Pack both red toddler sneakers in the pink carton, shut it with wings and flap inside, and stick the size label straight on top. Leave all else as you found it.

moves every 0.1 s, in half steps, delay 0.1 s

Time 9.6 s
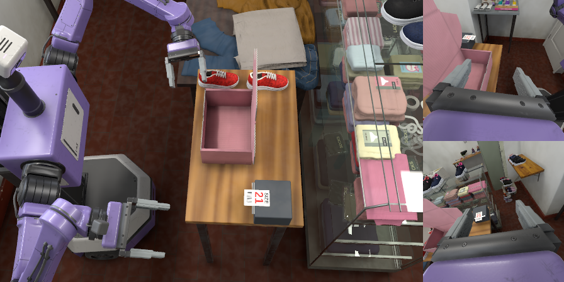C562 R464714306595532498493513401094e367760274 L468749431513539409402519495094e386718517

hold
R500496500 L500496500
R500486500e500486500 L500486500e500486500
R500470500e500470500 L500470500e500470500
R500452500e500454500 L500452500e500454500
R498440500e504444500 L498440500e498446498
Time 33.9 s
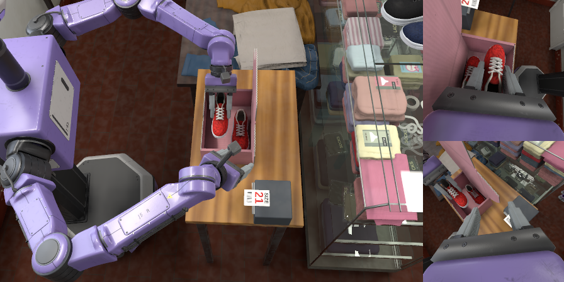C562 R506734358544569557579500439062e408712291 L493766410497575434400500505041e424717490

L500620500e508552494
L500598500
L498574500
L500544500
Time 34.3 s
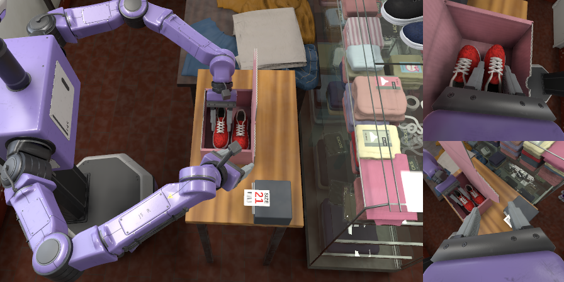C562 R506735358544569557579500439062e408712291 L493786409496575434400500505041e425727489

L500526500500500498515
L500510500
L498506500
hold
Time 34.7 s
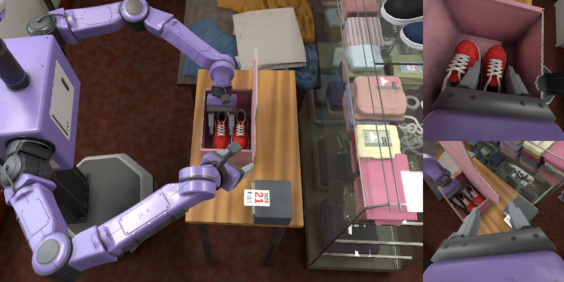C562 R506734358544569557579500439062e408712291 L493791409497575434400500505056e425730489

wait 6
L500498502
hold
hold
hold
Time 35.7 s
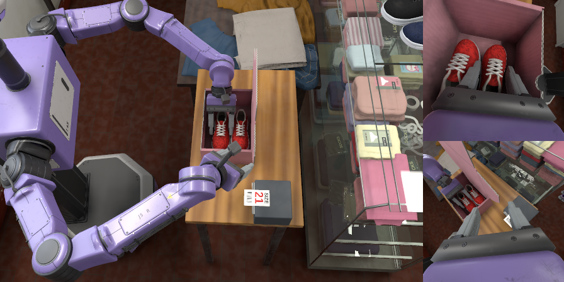C562 R506734358544569557579500439062e408712291 L493791410497575434400500505056e425730489

R500502502 L500464500
R502506506 L500430502
R504508508 L503400510500496500500
R504510508 L503398522500490500503
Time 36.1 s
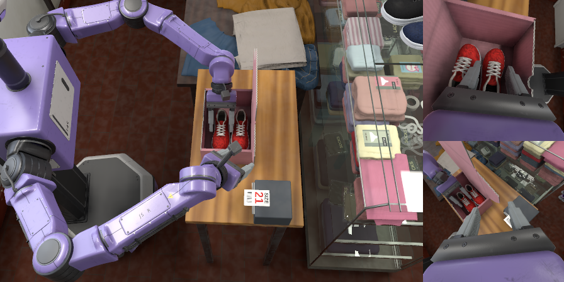C562 R506735359544569557579500439062e408712291 L493784410497575434400500505056e425728490

R506508508 L509406548498482500500
R504510508 L516414573496474500500
R505508510 L521424593496470500500
R505508510 L524426601494468498503
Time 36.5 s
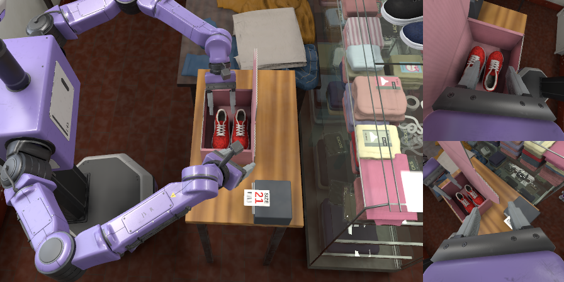C562 R507737360544569557579500439062e409712291 L495768419505574433400501493059e422719497

R505508510 L524432603496468498500
R504508508 L528434605496468498500
R504508508 L530436604496468500500e464472544
R504508506 L534436604496468500500e466474536
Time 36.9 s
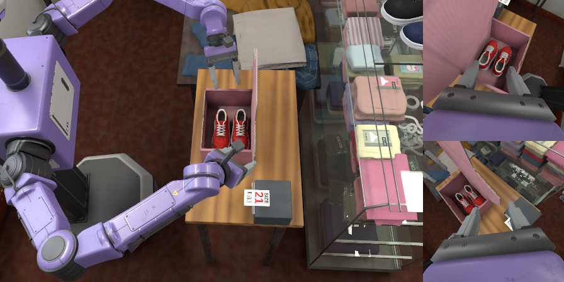C562 R508738362544569557579500439062e410712292 L499755437519572434404501473062e414714509

R506510506 L540438604496470500500e473478526
R504510508 L548442603496470498500e481486517
R506510508 L560450599496470498500e496492502
R504508508 L567462590496472498500e511494485
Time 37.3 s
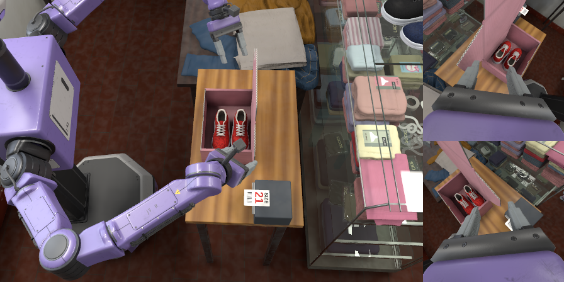C562 R509740363544569557579500439062e411712293 L507745455531570436410500456062e409710514

L551476559498480500500e513498481
R502502502 L528490528
hold
hold
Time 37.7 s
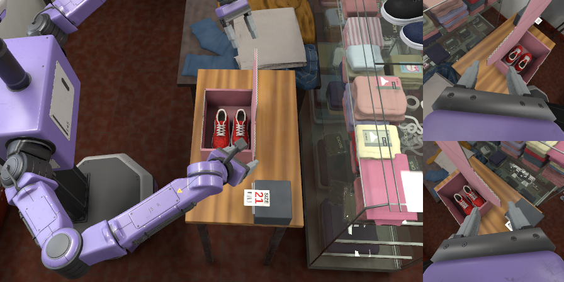C562 R510741364544569557579500439062e412712293 L515741465538569439416500446062e411710512

hold
R513522517 L511522481
R526544535 L524542465
R537560548 L531558450
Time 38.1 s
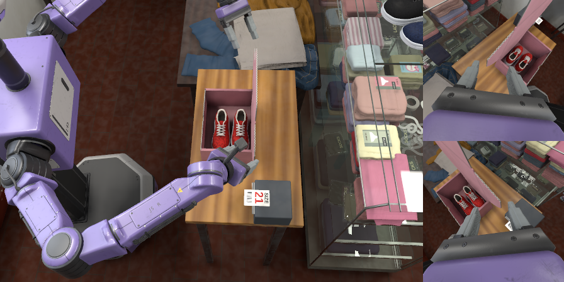C562 R510742365544569557579500439062e412713294 L515742463539569439416500446062e411710512

R539558546 L535558450
R535554544500502500500 L531556452
R528548540500502500479 L525548455500500498479
R518532529 L516534469
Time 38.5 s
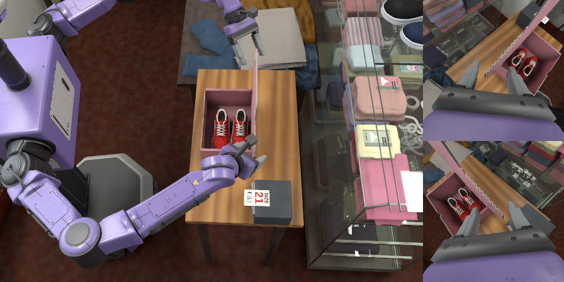C562 R517753373544569557579500439059e419714300 L521752455538570439415500447062e417715505

R507516516500502500500 L505516484500498500500
R490502505500516500500 L490504499500484500500
R476498501500532500494 L474498503500468500494
R466496502500544498500 L464496502500454498500
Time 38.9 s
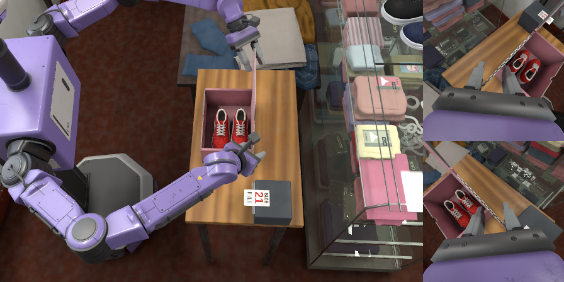C562 R518756376548570553574501433035e420714301 L521756452543570443420500440035e416715506

R462496506500548498493e475464485 L462496498500450498493
R465498510500550500500e484464497 L463498492498452500500
R469500514500550500495 L467500486498452500495
R473500522500550500500 L469502480498452502500
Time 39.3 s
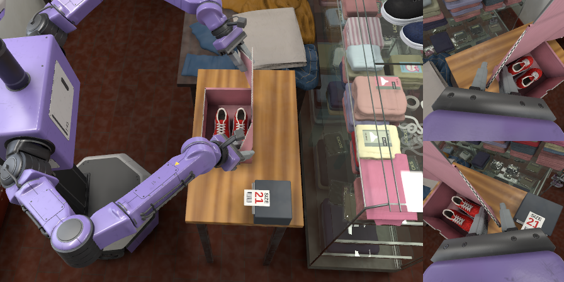C562 R512756377560569539555500416025e417709299 L516755451557569455438501422024e410707512

R473500526500550500494 L471500478500450502495e479398443
R476498529500550500495 L472498473500450502500e483392415
R480498529500550500496 L476498471500450500496e484398395
R484500531500550500500 L480498469500450500500e488416385
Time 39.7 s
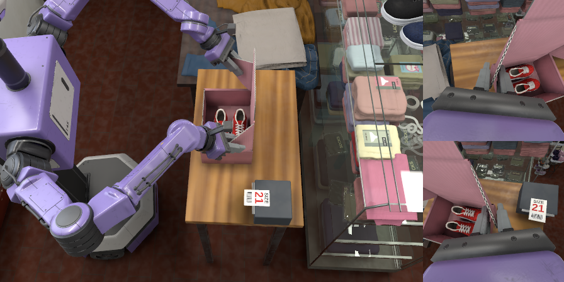C562 R508756381569569520528500404017e418703304 L511756448567569473463500407016e406692505

R488500535500550500500 L486498469500450500497
R492500537500550500500 L490498470500448500500
R496500532500548500500 L494498470502452500500
R499500522500534500500 L499498478502466500500
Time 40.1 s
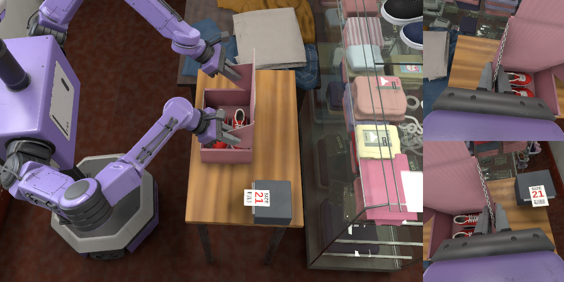C562 R506756387572569497495501400015e424696320 L508756442572569496495500400013e404678482

R499500512500518500497 L499498486502482500500
hold
R498498502498500500486 L500498498500498500487
hold
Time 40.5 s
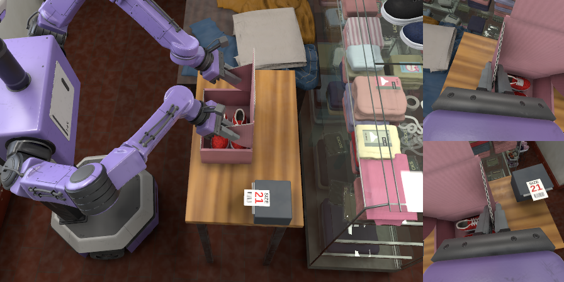C562 R505756389572569491487501401006e426695324 L508756440572569502503500400013e405678477

R500498500 L500500500
L500500500
R498500500500500498500 L498500500500500496500
R490506501499500486500 L492506500499500484500
R482514501498500472500 L482514503500500470500
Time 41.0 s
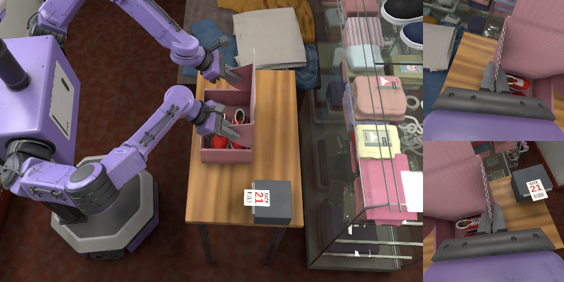C562 R505756389572569491487500401006e425695324 L508756440572569502503500400006e405678477

R474520499498500462500 L474522503500500462500
R472524500498500458500 L470524504500500458500e504500492
R474526501498500456500 L474528501498498458500e520516507
R478528503498502456500 L478530501498498458500e530526500
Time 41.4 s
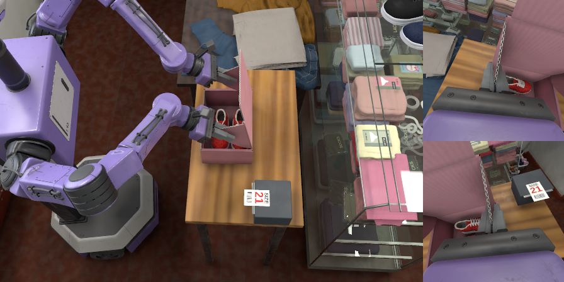C562 R502759389584554491488502401006e425694324 L504758441585553502503499400006e403676474

R480528501496502456500 L480532501498498458500e535534486
R480530501496502458500 L482532501498500458500e536540470
R482530501496500458500 L484534501498500458500
R486530501496500460500 L484534501498500460500
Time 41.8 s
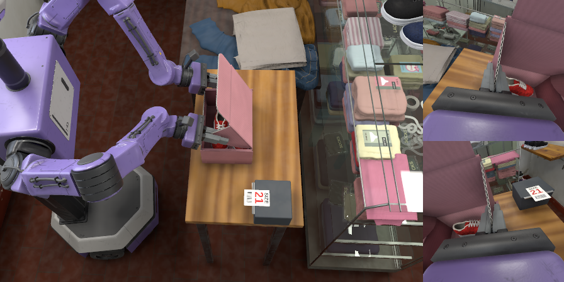C562 R498763389595529490488504401006e428694332 L501763441596529501502497400006e408681472

R492520502498500472500 L490524501498498472500
hold
R500502502
L498502500500500502500
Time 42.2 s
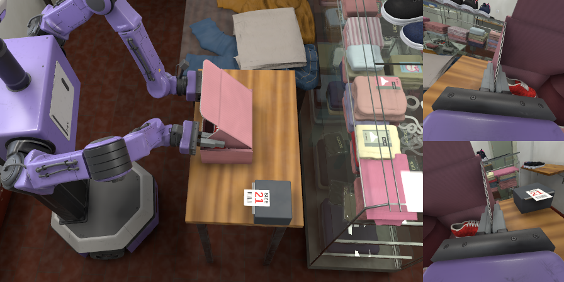C562 R496767389599510490489506401006e431697343 L499767441600509501501495400006e413687464

hold
R500500502498500500500
hold
hold
R500500500498500500518
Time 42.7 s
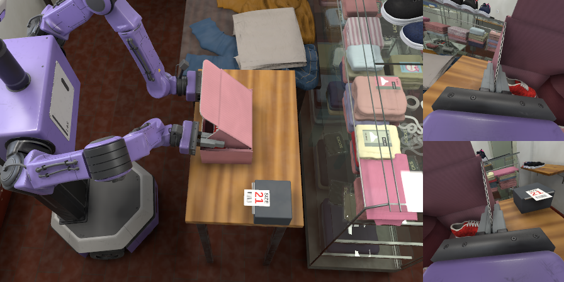C562 R496767389599511489489505401006e431697343 L499767441600510501501495400006e413687465

hold
hold
hold
R496500500
R470500500
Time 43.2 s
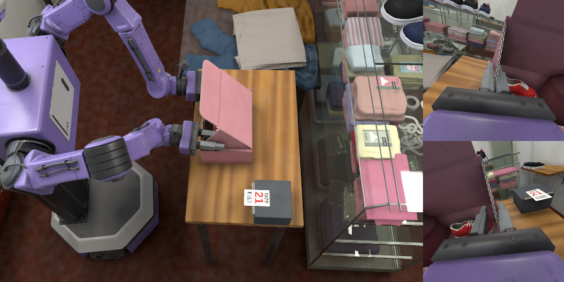C562 R496767389599511489489505401024e431697343 L499767441600509501501495400006e413687465

R440498501
R416484507498496504500
R411464515492492506500
R425436526485486513500
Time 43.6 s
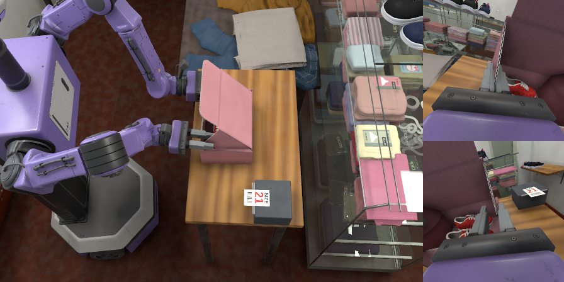C562 R486766390599512491490504401024e430694345 L498767441600509501501495400006e413687465

R444414533479480519500e443432443
R464402538475476523500e437440417
R472404538473472524500
R478412535471472524500
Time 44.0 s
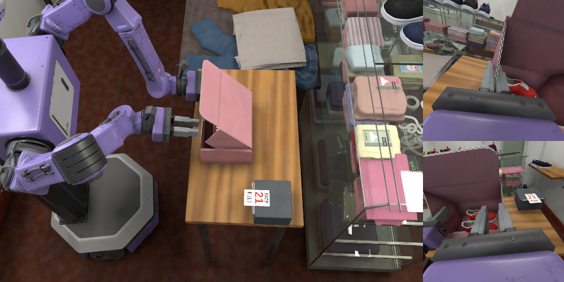C562 R476752395597522500502491400024e421683336 L498767441600510501501495400006e413687464

R482418533471472524505
R486422533473472524500
R488428533473472526510
R492432531473472526500
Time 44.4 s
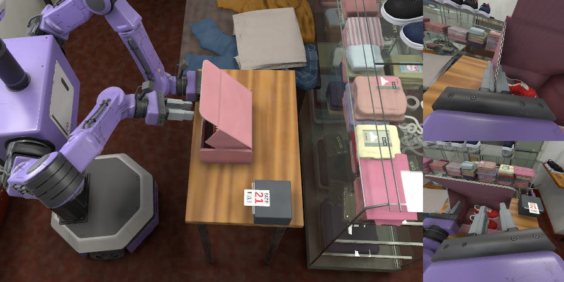C562 R473738401592537511521476405039e411678323 L498767441600510501501495400006e413687465

R496436530473472526509
R502440530473472524500
R504444530473472524508
R510446528473472524500
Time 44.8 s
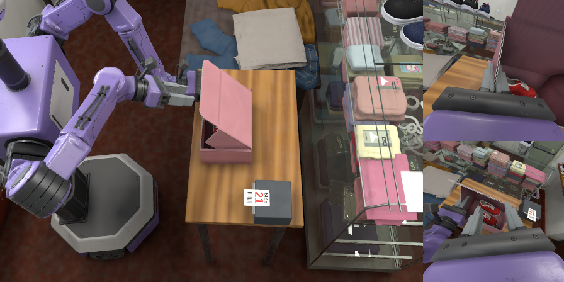C562 R472727406583552519541466415056e406677317 L498767441600510501501495400006e413687465

R516450527471472526508
R525460525471472526500
R531468524471472524508
R539480522473472524500
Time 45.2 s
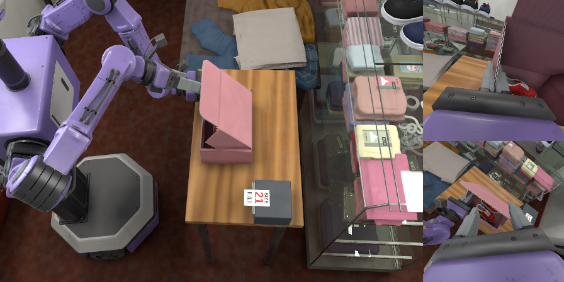C562 R475718411571568521559460430072e407676320 L498767441600510501501495400006e413687464

R543488518473472524507
R547500513473472524500
R549506511473472524507
R546514507473472524500
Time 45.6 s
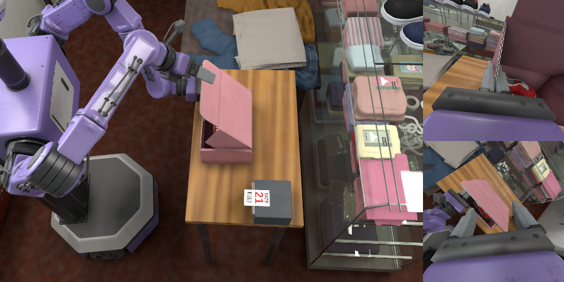C562 R482716414556580520575460448086e412677328 L498767441600510501501496400006e413687464

R544516506471474524506
R542520504471474524500
R542520504471472524500
R540522502473472524500
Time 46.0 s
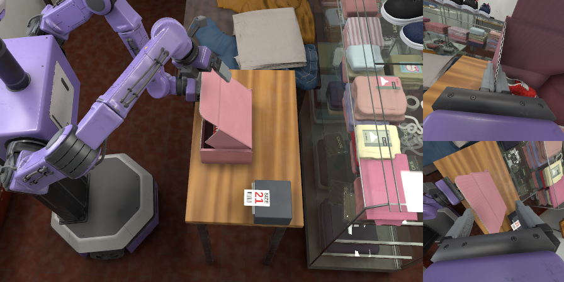C562 R490719415541590513588465468092e418679339 L498767441600510501501496400006e413687464

R540522500473472524500
R540522498473472524500
R536520498475474521500
R524512501483482515500
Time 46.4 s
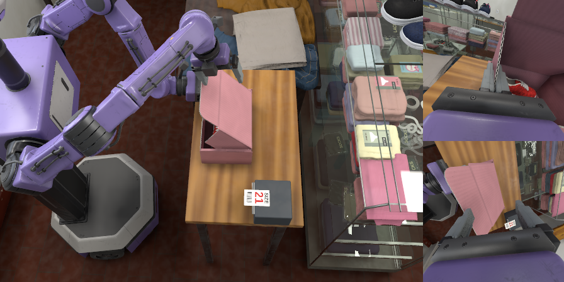C562 R497723415525597503596475488092e423684354 L498767441600510501501496400006e413687464

hold
hold
hold
hold
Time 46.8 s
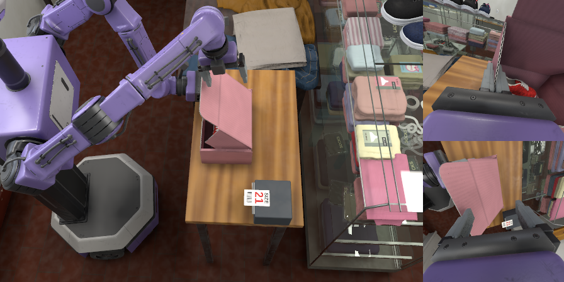C562 R499724415520598499598480495092e425689364 L498767441600510501501496400006e413687464

R492512500
R482522501
R474532499500498504500
R474534499500498508500
